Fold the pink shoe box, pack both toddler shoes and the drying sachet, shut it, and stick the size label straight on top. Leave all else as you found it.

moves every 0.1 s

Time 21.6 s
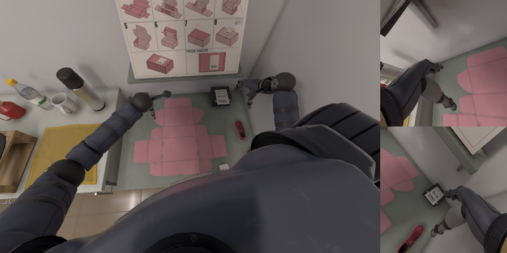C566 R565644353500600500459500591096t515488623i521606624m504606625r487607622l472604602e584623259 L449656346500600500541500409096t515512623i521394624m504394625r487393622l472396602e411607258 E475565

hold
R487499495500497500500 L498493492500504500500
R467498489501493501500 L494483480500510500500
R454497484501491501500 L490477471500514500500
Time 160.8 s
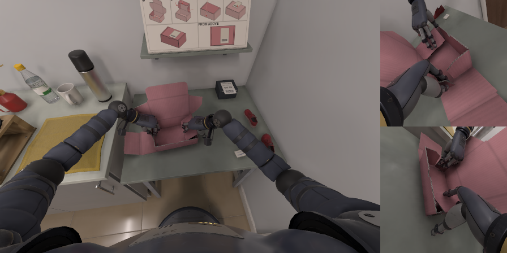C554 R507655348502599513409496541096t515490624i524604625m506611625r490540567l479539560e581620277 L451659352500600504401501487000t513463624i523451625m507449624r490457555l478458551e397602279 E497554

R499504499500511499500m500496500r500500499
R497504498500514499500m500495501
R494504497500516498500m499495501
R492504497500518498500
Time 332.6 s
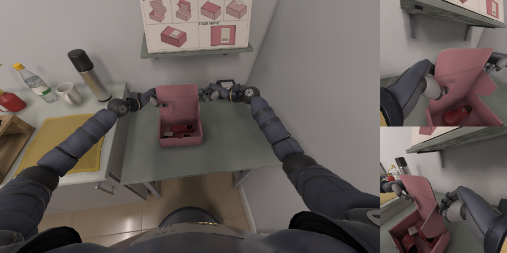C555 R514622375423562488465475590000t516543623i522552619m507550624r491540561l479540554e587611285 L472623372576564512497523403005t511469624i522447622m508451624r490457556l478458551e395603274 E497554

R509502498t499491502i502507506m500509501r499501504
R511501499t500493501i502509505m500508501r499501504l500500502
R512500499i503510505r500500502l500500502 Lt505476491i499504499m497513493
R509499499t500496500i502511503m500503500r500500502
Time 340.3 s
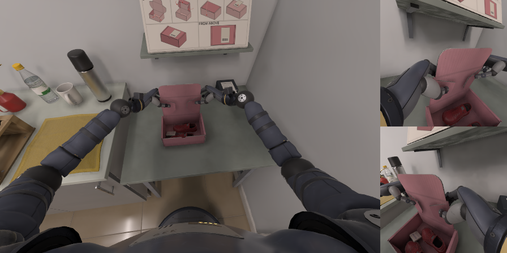C555 R508623373422562494474476593002t515541622i524560625m506556623r489543556l478542551e586614283 L475623372576563512497523403004t511468624i523446622m506451625r490457556l478458551e396604274 E497554

Rt500513495 L498499499t499485495i499502499m499509495
L498499498t499490497i500501499m500506497
L498499498t500497499i500501499m501503498
L498499498t500501500i501500500m500500499
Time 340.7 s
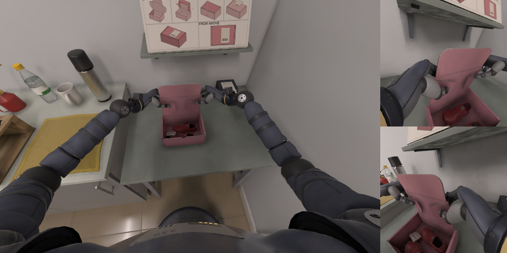C555 R508623373422562494473476593002t516541622i524560624m506556623r489543556l478542551e586614283 L475623371576563512497523403006t512469624i523445622m506449625r490457556l478458551e395604273 E497554

L498499498t500502500i500498500m500498499
L498499498i500499500m500500499
L499500497t499501500i500499500m500499500
L499500497t500503500i500496501m500496500r500500501
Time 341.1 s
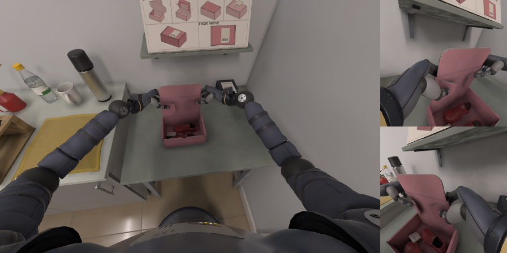C555 R508623373422562494473476593002t516541622i524560624m506556623r489543556l478542551e586614283 L474623370576563512497523403013t511472625i523443623m506446625r490457556l478458551e395604272 E497554

L499499498t502505500i500488502m500485500r500503503l500501501
L499499498t503502499i500489502m500486499r500502506l501502505
L499500498t503504499i501490501m500488500r500501504l500501504
L500500498t503503499m500495500r500500503l500501503
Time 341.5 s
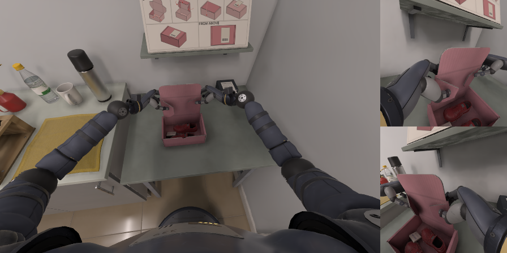C555 R508623374422562494474476593002t515541622i524560624m506556623r489543556l478542551e586614283 L473623369576563512497523403033t514478624i524430625m506431625r490459561l478460555e394604272 E497554

L500500498t503505499m500496500r500500502l500500502
L499500498t503506500i500497500m500495500r500500502
L499499498t502506500r500500502l501500502
L500499498t501506500i500496500m500495500r500500502
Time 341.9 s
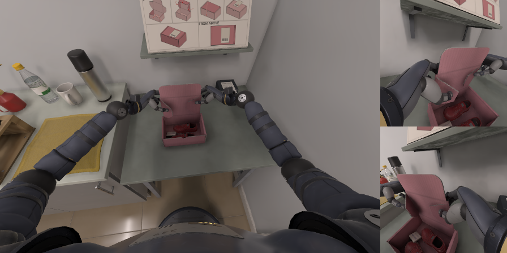C555 R508623374422562494474476593002t515541622i524560624m506556623r489543556l478542551e586614283 L473623368576563512497523403044t517485624i524426625m506426625r490459564l479460557e393604271 E497554

L500500498t500504500m500497500r500500502l500500502
L499500498t500505500i500495500m500496500r500500502
L499500498
Rt499513495i498489496m500494497 L499500498t499504500i500495500m500496500
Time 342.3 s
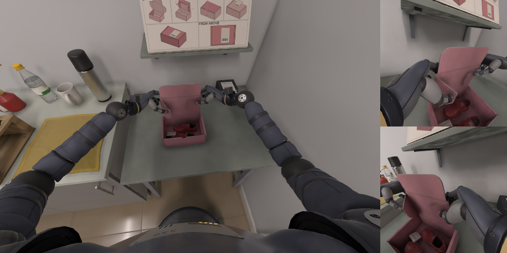C555 R508623374422562494474476593002t515541622i524560624m506556623r489543556l478542551e586614283 L473623368576563512497523403055t516491623i524421625m506421625r490460566l478460559e393604270 E497554

L499500498t499500501m500497500l501501501
L497500498t499501501i500496500m500496500
L492499497
L486499497i500497500m500497500
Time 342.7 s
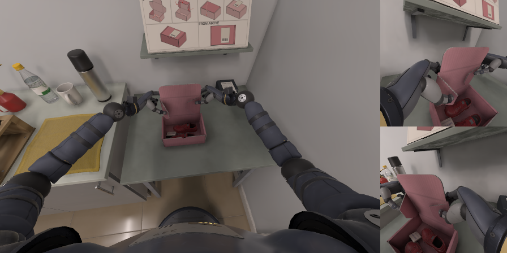C555 R508623373422562494474476593002t515541622i524560624m506556623r489543556l478542551e586614283 L470622366576563512497523403060t515492624i524417625m506417625r490460566l479461560e391603269 E497554

L478499496t500501500
L471499496t500495500i500505500m500504500
L471499493500500501500
L475500489501500503500t500495500i500506500m500505500
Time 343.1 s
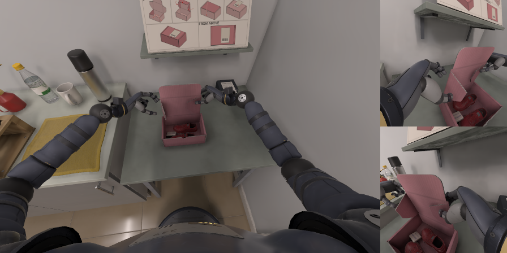C555 R508623373422562494474476593002t515541622i524560624m506556623r489543556l478542551e586614283 L459622365576564513497523403054t515489624i524420625m506419625r490460566l479461560e385600264 E497554

L485503478504499508500t500496500m500503500
L496506466506498512500
L504507459507497514500t500489499i499505500m500505499r500500498l500499498
L507508458507497515500t500496500i500504500m500505500r499500500l500499500
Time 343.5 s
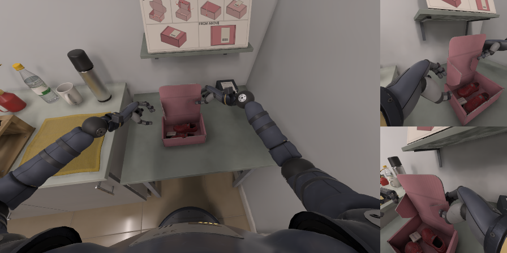C555 R508623374422562494473476593002t515541622i524560624m506556623r489543556l478542551e586614283 L456625351564574520495530405045t515483624i524423625m506423625r490460566l479461559e378598252 E497554

L512509463506496516500t500496500i500504500r500500501l500500501
L518509469506495516500t500497500r500500501l500500501
L526510477505492515500t500488498i499505499m500505499r500500497l500500498
L534512484504490515500t500498500i500501500m500501500r500500499l500500499
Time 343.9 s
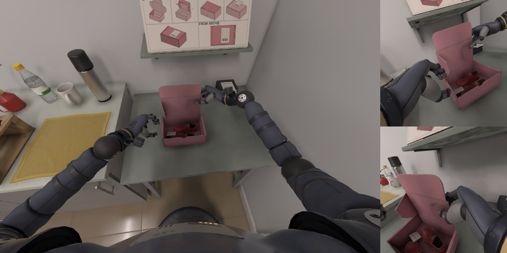C555 R509623374422562494473476593002t515541622i524559624m506556623r489543556l478542551e586614283 L464630337540585534496538408029t515473623i523429625m506429624r490460564l479460558e387611240 E497554

L539513490503489515500t500503501r500500501l500500501
L541513492503489514500l500500501
L542512492503488514500e565531501
L542512492503488515500
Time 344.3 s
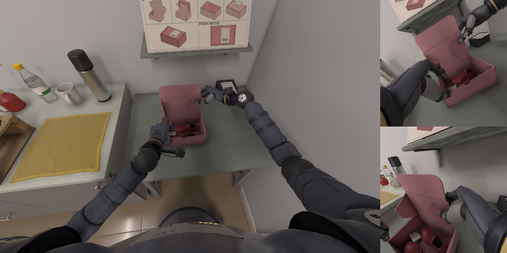C555 R508623374422562494473476593002t515541622i524559624m506556623r489543556l478542551e586614283 L481636333515589543504543410035t515478625i524428625m506428625r490460566l478461559e414629239 E497554

L542512493503489515500i500499500
L539512493503490513500
L524507495502493508500
L508502498
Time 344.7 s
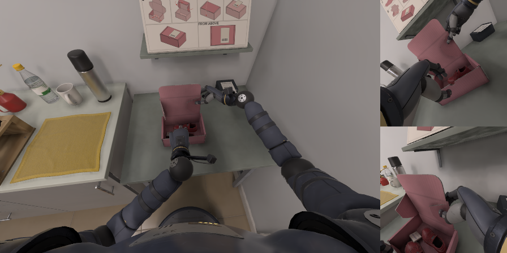C555 R508623373422562494474476593002t515541622i524560624m506556623r489543556l478542551e585614283 L493639331495589546508546412036t515479625i524427625m506428625r490460566l478461559e436634239 E497554

Rt499513495i498489496
hold
hold
hold
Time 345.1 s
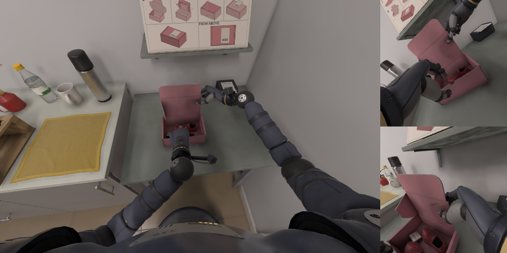C555 R508623374422562494474476593002t515541622i524559624m506556623r489543556l478542551e586614283 L493640331495589546508546412036t515479625i524427625m506428625r490460566l478461559e437634239 E497554

L499499501
hold
L499499500
hold
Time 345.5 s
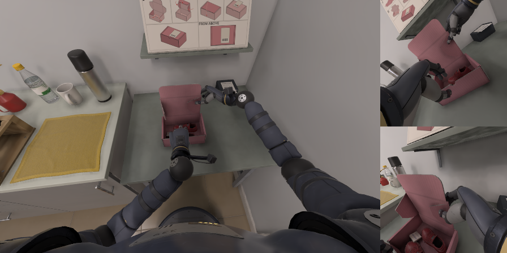C555 R508623374422562494474476593002t515541622i524559624m506556623r489543556l478542551e586614283 L493639331495589546508546412036t515479625i524427625m506428625r490460566l478461559e437634239 E497554

hold
hold
L488494517505497501500
L477487534510494502500e490497520
L474485539511493502500e481493531
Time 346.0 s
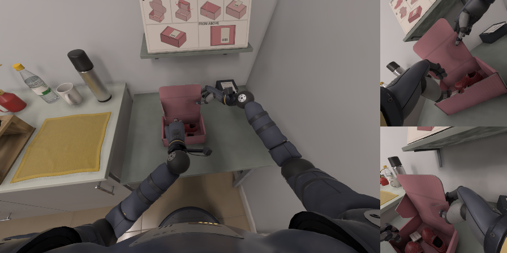C555 R508623374422562494474476593002t515541623i524559624m506556623r489543556l478542551e586614283 L486635341491584554512555417036t515479625i524427625m506428625r490460566l478461559e435633243 E497554

L474486537510494501500e482492529
L476490529506496501500e487494518
L480495520e489496510
L484498509501500500500e489497503
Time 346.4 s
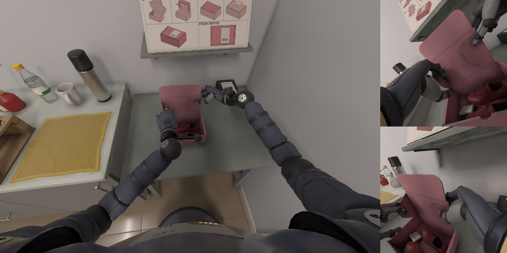C555 R508623374422562494474476593002t515541623i524559624m506556623r489543556l478542551e586614283 L476631352487579560516561422036t515479625i524427625m506428625r490460566l478461559e428630252 E497554

L487499500e488498496
Rt498512495i498489496 L488500495e489499494
L488500495e490499494
L493500497e494499496
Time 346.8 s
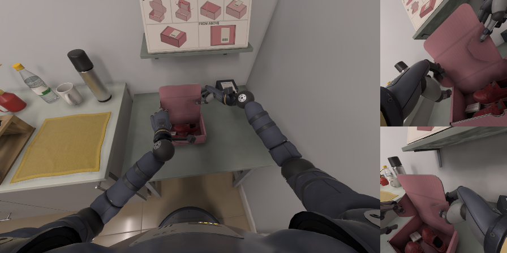C555 R508623374422562494474476593002t515540622i523559624m506556623r489543556l478542551e586614283 L471631351487579560516561423036t515479625i524427625m506428625r490460566l478461559e423630250 E497554

L499501499
L510501501
L519501499
L523504491498501500500
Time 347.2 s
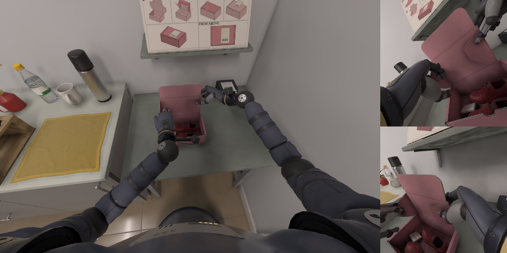C555 R508623373422562494474476593002t515540622i523559624m506555622r489543556l478542551e586614283 L477632350488579560516561422036t515479625i524427625m506428625r490460566l478461559e426630250 E497554

L525508481495503499500
L525511474493504499500e510504491
L525512470492505499500e509504489
L526513469491505499500e510504487
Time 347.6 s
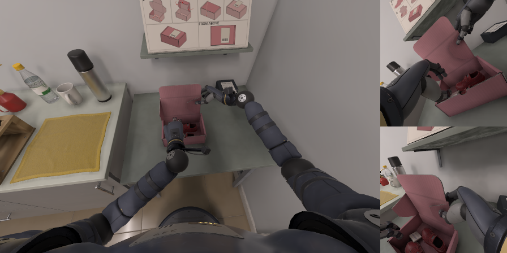C555 R508623374422562494474476593002t515540622i523559624m506555622r489543556l478542551e586614283 L488637338492585551511552415036t515479625i524427625m506428625r490460566l478461559e431632246 E497554

L525513471492504498500e510504487
L515508482495503499500
hold
hold
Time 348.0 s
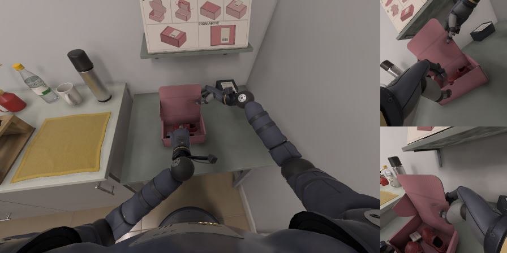C555 R508623374422562494474476593002t515540622i523559624m506555622r489543556l478542551e586614283 L493640331495589546509547412036t515479625i524427625m506428625r490460566l478461559e434633243 E497554

hold
hold
Rt499516494i498487495m499492497 L499508505t500497499i500503500m500502500
Rt500519492i498485494m499491496 L499516509t500494499i500501500r500500499
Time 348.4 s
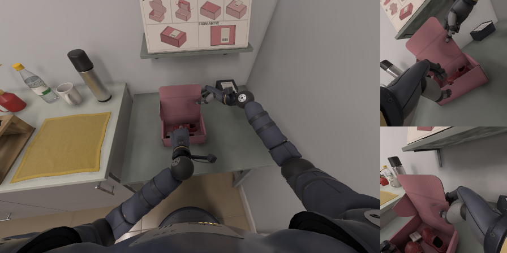C555 R508623374422562494474476593001t515540623i523559624m506555623r489543556l478542551e586614283 L493642333495589546509546412033t515477624i524429625m506429625r490460566l478461559e434633243 E497554

Rt500520492m500490495 L499519511t500498499i500502500r500501500
Rt500521491i498485494 L499519511t500496500m500501500r500500499
L498519511t500491498i499504499m500504499r500500497l501500498
L498518510t499500500i500500501m500501500r500499500l501500500
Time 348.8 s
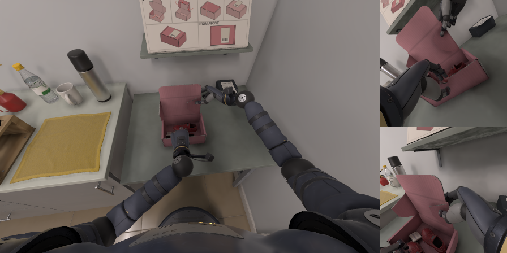C555 R508623374422562494474476593001t515540623i524558624m507555623r489543556l478542551e586614283 L493651337495589546509546412023t515470623i523431625m506432624r490460564l479461558e434633244 E497554

L499511506t499505501m500499501r500500501
Li501499501m500498501r500500502
hold
Lt501496500i500506500m500504500
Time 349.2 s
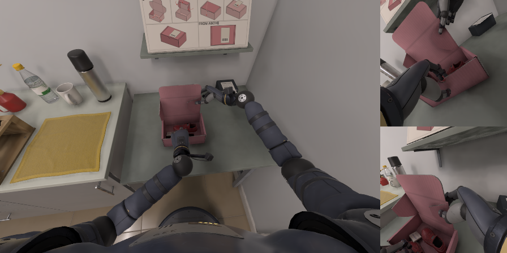C555 R508623374422562494474476593001t515540623i525558624m507555623r489543556l478542551e586614283 L493653338495589546509547412031t514476625i524430626m506430625r490460566l479461559e434633244 E497554

Lt501494500i500507500m500505500
Lt500494500i500507500m500505500
Lt500495500i500507499m500505500
Lt500496500i500507500m500505500
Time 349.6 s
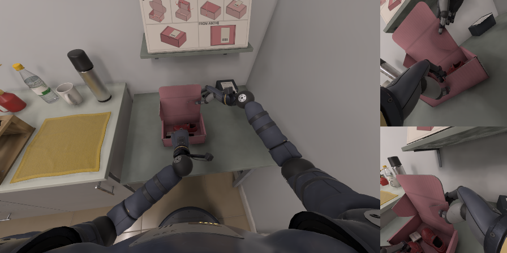C555 R508623374422562494474476593001t515540623i524558624m507555623r489543556l478542551e586614283 L493653338495589546509547412015t515469625i524440626m506437626r490460566l479461559e434633244 E497554

Lt500495500i500506500m500505500
Lt500495500i500506500m500506500
Lt500495500i500507500m500506500
Lt500495500m500506500
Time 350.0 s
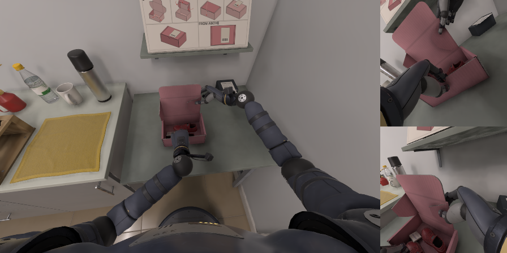C555 R508623373422562494474476593001t515540623i524558624m507555623r489543556l478542551e586614283 L493653338495589546509547412004t515464625i525445627m506444626r490460566l479461559e434633244 E497554

Lt500499500i499502499m500506500
Lt500492497i498508497m500503498
Lt502481492i496512495m499506495r500500497l500500498
Lt503472488i496515494m499510493
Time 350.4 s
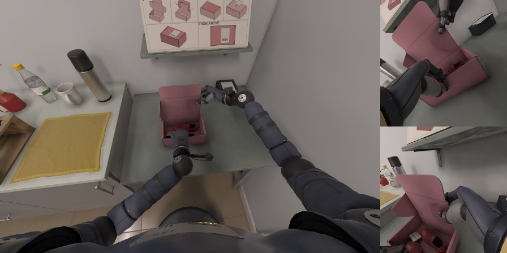C555 R508623373422562494474476593001t515540623i524558624m507555623r489543556l478542551e586614283 L493653338495589546509546412000t515463624i524448626m506447625r490460565l479461559e434633244 E497554

Lt502477490i497513495m499509495r500500497l500500497
Lt503475489i496514494m499510494r500500497
Lt503472487i495515493m499511494r500500497l501499498
Lt503471486i495516493m500512493r500500497l501499498
